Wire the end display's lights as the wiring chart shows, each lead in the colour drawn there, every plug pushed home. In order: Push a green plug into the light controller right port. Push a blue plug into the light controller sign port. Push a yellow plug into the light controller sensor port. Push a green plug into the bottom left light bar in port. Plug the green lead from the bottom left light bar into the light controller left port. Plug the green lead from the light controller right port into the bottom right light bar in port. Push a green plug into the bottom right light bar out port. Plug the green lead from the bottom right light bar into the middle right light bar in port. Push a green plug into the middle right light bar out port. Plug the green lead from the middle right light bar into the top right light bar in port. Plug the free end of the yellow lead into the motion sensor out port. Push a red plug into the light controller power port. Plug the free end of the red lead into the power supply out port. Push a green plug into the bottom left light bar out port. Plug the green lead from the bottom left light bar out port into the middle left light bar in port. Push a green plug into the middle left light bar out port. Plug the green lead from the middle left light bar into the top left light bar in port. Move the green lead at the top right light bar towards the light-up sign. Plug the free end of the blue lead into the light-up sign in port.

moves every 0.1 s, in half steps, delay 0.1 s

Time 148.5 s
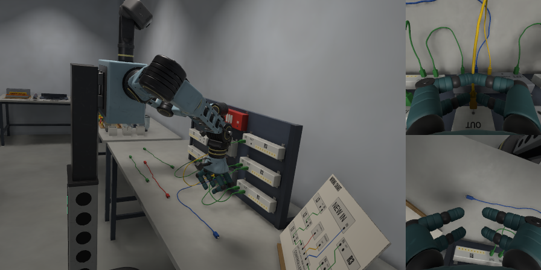C513 R519602483501600502432500573024t519480609i519520609m481520609r481480609e475507433 L525598582504600501458500591000t519504607i519494607m481489608r481511608e458549622

L511498507
L511498507
L511500509
L513500510
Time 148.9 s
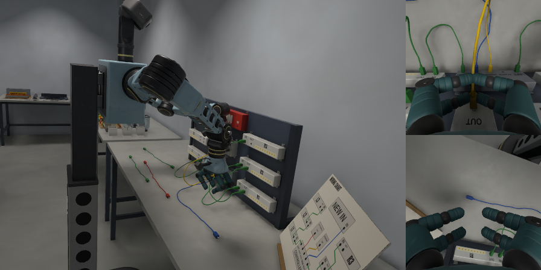C513 R518602483502600502432500573024t519480609i519520609m481520609r481480609e475507433 L527598582504600501458500591000t519504607i519494607m481489608r481511608e459548621

L516500512
L515500510
L518500512
L520500514
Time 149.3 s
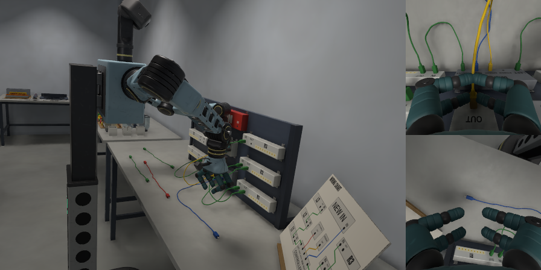C513 R518602483502600502432500573024t519480609i519520609m481520609r481480609e475507433 L528598583504600502458500591000t519504607i519494607m481489608r481511608e460547620

hold
hold
L505500505
L500500504
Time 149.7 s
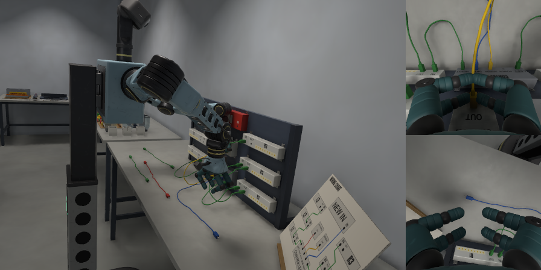C513 R518602483502600502432500573024t519480609i519520609m481520609r481480609e475507433 L529598583505600502458501591000t519504607i519494607m481489608r481511608e460547620

L500500504500500502500
L500500504
hold
hold
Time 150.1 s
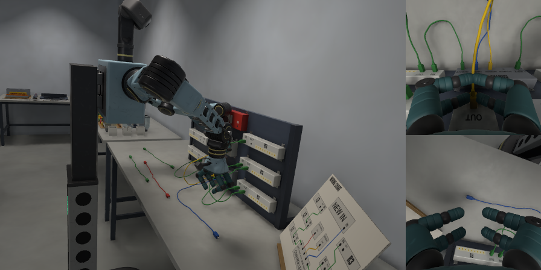C513 R518602483502600502432500573024t519480609i519520609m481520609r481480609e475507433 L529598583504600502458500591000t519504607i519494607m481489608r481511608e460547620

Lt500487488i500519481
Lt500493492i500513487m500515486r500485486
Lt500505499i500499497m500503496r500497496
Lt500514502i500487502m500492501r500508501
Lt500516502i500484502m500491501r500509501
Lt500515503i500484503m500490502r500510502
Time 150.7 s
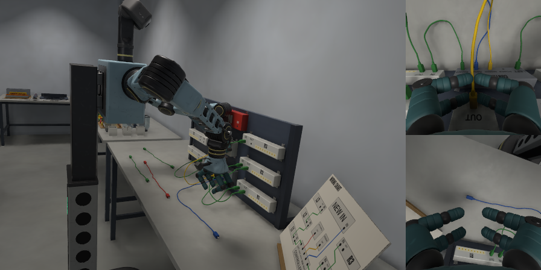C513 R519602483501600502432500573024t519480609i519520609m481520609r481480609e475507433 L530598584504600502458500591012t519515608i519486608m481484608r481516608e460547620

Lt500506501i500492501m500495501r500505501
Lt500501500i500498500
L492496499i500501500m500501500
L487484496m500501500r500499500
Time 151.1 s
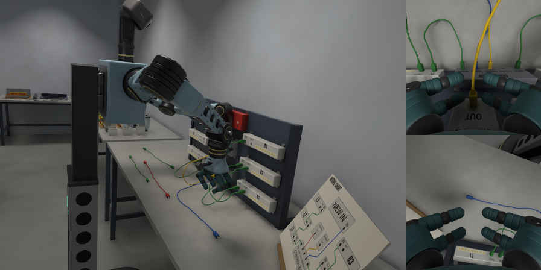C513 R519602483501600502432500573024t519480609i519520609m481520609r481480609e475506433 L530598584504600502458500591026t519521609i519479609m481479609r481521609e460547620

L474470489500504500500t500499500
L447462476500518500500
L415464466500534500500
L394486459500550502500
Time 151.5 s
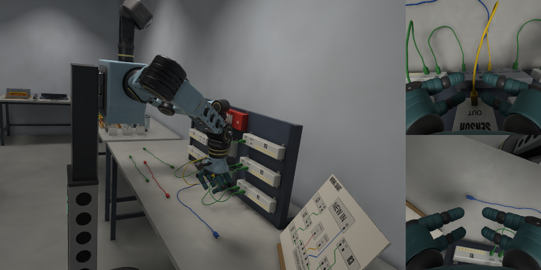C513 R519602483501600502432500573024t519480609i519520609m481520609r481480609e475507433 L523593580505600501465500594024t519520609i519480609m481480609r481520609e458549624

L386508458498562502500
L390530461499568504500
L397542464499572504500
L403548468500572504500
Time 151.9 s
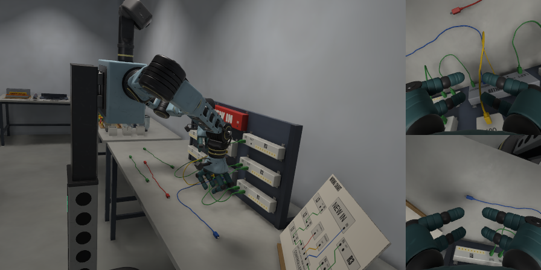C513 R519602483501600502432500573024t519480609i519520609m481520609r481480609e475507433 L505596574504600500502500600024t519520609i519480609m481480609r481520609e452554630

L408552469500574502500
L412556471500574502500
L416558472500574502500
L418560476500572502500
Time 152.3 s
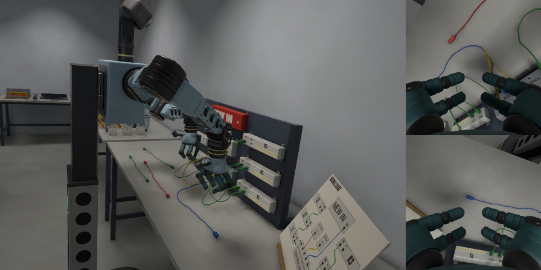C513 R519602483501600502432500573024t519480609i519520609m481520609r481480609e475507433 L490605569504600499543500590024t519520609i519480609m481480609r481520609e447558633

L420564476498572502500
L423572477498570502500
L425582479500570502500
L434594484500566502500
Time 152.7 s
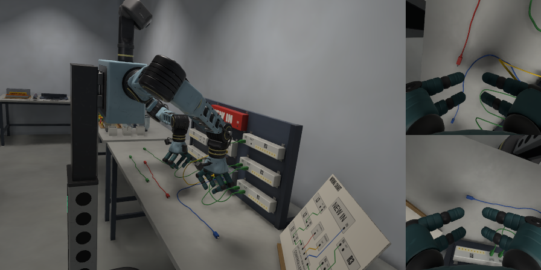C513 R519602483501600502432500573024t519480609i519520609m481520609r481480609e475507433 L478617565502600497576500565024t519520609i519480609m481480609r481520609e443561635

L446602488500560502500
L465592494500542500500
L479572496500524500500
L492542499500510500500
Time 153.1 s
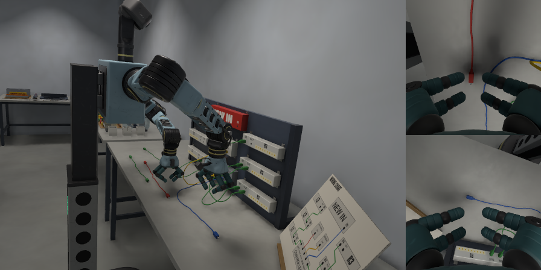C513 R519602483501600502432500573024t519480609i519520609m481520609r481480609e475507433 L471633563500600498591501541024t519520609i519480609m481480609r481520609e441564634

L496520500
hold
hold
hold
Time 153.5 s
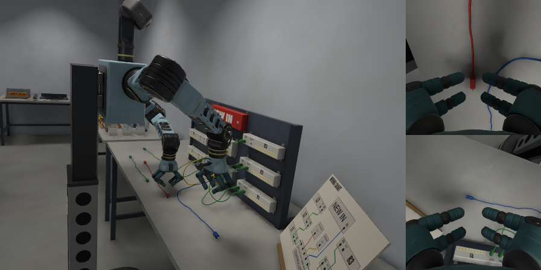C513 R519602483501600502432500573024t519480609i519520609m481520609r481480609e475507433 L471635563500600498592501540024t519520609i519480609m481480609r481520609e441564633

L496514500500500498500
L494530501
L494544501
L496548500500502498500
L496544500
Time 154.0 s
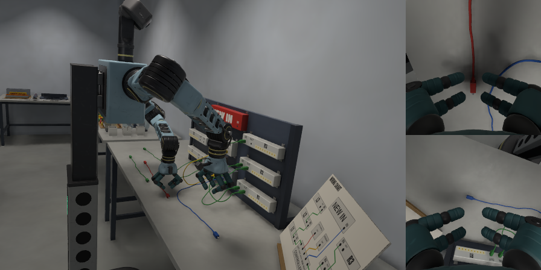C513 R519602483501600502432500573024t519480609i519520609m481520609r481480609e475507433 L470640563500600498592500540024t519520609i519480609m481480609r481520609e440566632

L498536500
L496526500
L498518500
hold
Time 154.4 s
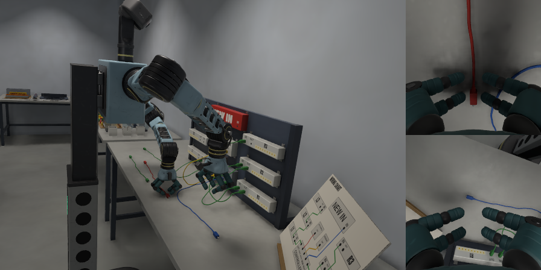C513 R519602483501600502432500573024t519480609i519520609m481520609r481480609e475507433 L470646563501600498592500539024t519520609i519480609m481480609r481520609e439567630

L498504500
hold
hold
Lt500495500i500505500m500505500r500495500
hold
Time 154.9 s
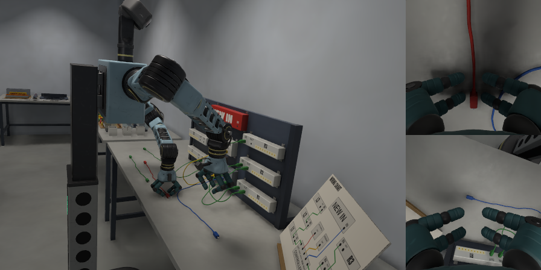C513 R519602483501600502432500573024t519480609i519520609m481520609r481480609e475507433 L470647563501600498592500539022t519519609i519480609m481481609r481519609e439568630

Lm500505500
Lt500496500i500504500m500505500r500495500
Lt500496501i500504501m500505500r500495500
Lt500496501i500504501m500505500r500495500
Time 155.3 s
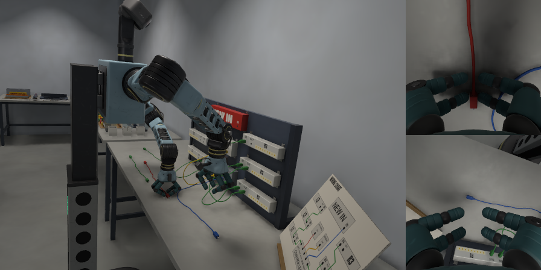C513 R519602483501600502432500573024t519480609i519520609m481520609r481480609e475507433 L470647563501600498592500539011t519513608i519486608m481487609r481514609e439568630

Lt500496501i500504501m500499500r500501500
Lt500495501i500505501m500499500r500501500
Lt500495500i500505500
Lt500495500i500505500
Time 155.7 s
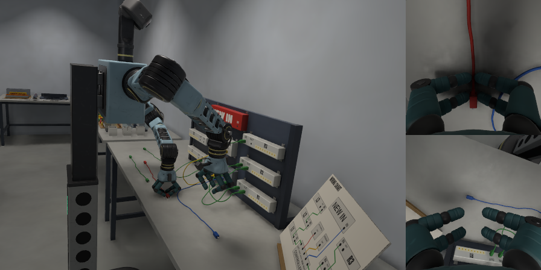C513 R519602483501600502432500573024t519480609i519520609m481520609r481480609e475507433 L470647563501600498592500539001t519508609i519491609m481486610r481514610e439568630

Lt500495500i500505500
Lt500495500i500505500
Lt500497497i500505496m500506496r500494496
Lt500491491i500515487m500516488r500484488
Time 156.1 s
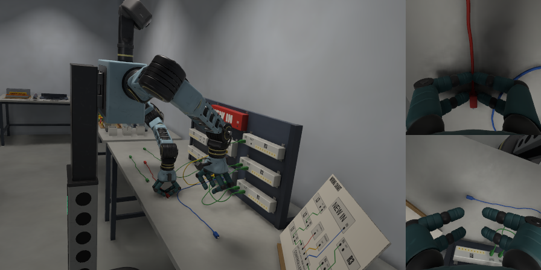C513 R519602483501600502432500573024t519480609i519520609m481520609r481480609e475507433 L470647563501600498592500539000t519506610i519492610m481486609r481514609e439567630

Lt500486485i500522477m500523479r500477479
Lt500485485i500522477m500522478r500478478
L498492502
L496478502t500486487i500520479r500479479
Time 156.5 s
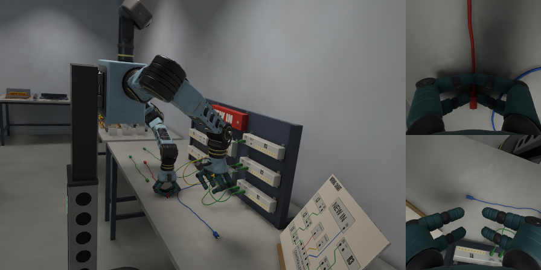C513 R519602483501600502432500573024t519480609i519520609m481520609r481480609e475507433 L470647563501600498592500539000t519504607i519495607m481489608r481511608e439568630

L495452507498492500500
L490422513498482500500
L485400528498468500500
L482390547500454500500
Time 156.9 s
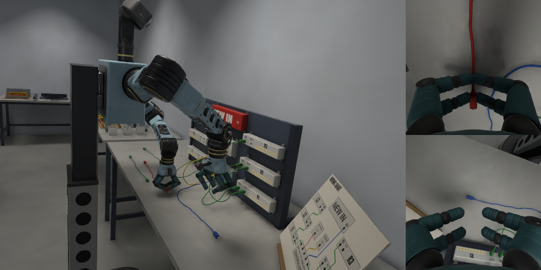C513 R519602483501600502432500573024t519480609i519520609m481520609r481480609e475507433 L469636565501600497588500547000t519504607i519495607m481489608r481511608e438565635

L484396564500444500500
L490410582500436500500e462466569
L501432593500434500500
L516452597500432500500
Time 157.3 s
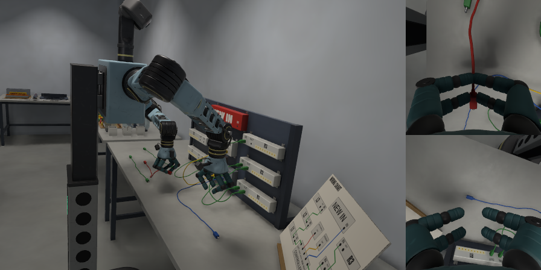C513 R519602483501600502432500573024t519480609i519520609m481520609r481480609e475507433 L468621577503600497568500574000t519504607i519495607m481489608r481511608e432560647

L530468597500430500500
L544480593500430500500
L555492588500430500500
L564500581500430500500
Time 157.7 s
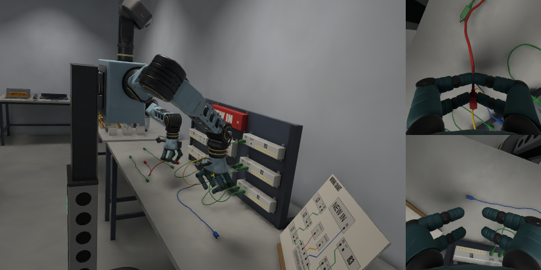C513 R519602483501600502432500573024t519480609i519520609m481520609r481480609e475506433 L475616592504600498533501594000t519504607i519495607m481489608r481511608e426556654

L577506571502430500500
L590510559502432498500
L602518546502434498500
L613528530500436498500
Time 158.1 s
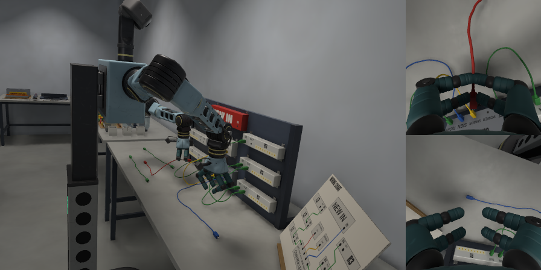C513 R519602483501600502432500573024t519480609i519520609m481520609r481480609e475506433 L489618603504600500493500600000t519504607i519495607m481489608r481511608e428557652

L613544518500438498500
L606564507502442498500
L583574502501456496500
L554568499501474496500
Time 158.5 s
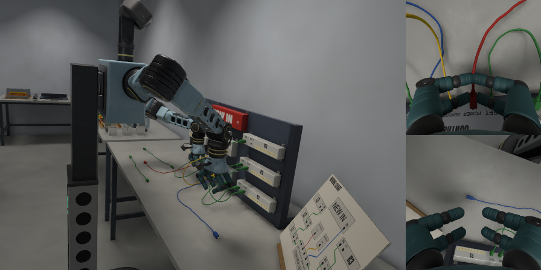C513 R519602483501600502432500573024t519480609i519520609m481520609r481480609e475506433 L507628605503600501460500592000t519504607i519495607m481489608r481511608e439560641

L526550501
L510528501
hold
hold
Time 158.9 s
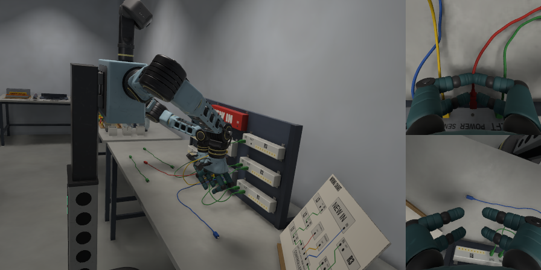C513 R519602483501600502432500573024t519480609i519520609m481520609r481480609e475506433 L511634605504600502456500590000t519504607i519495607m481489608r481511608e441561636

hold
hold
L504498503500502500500
L511496507500504500500
L515496510
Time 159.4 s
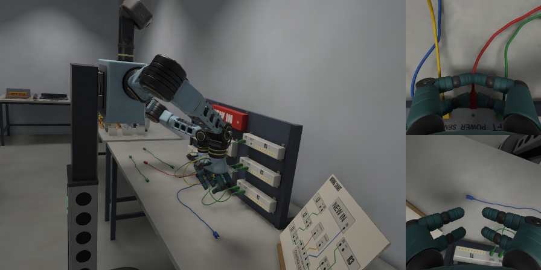C513 R519602483501600502432500573024t519480609i519520609m481520609r481480609e475506433 L512634606505600502457500590000t519504607i519495607m481489608r481511608e442561636

L515496510
L513498508
L513498506500500500500
L511500507
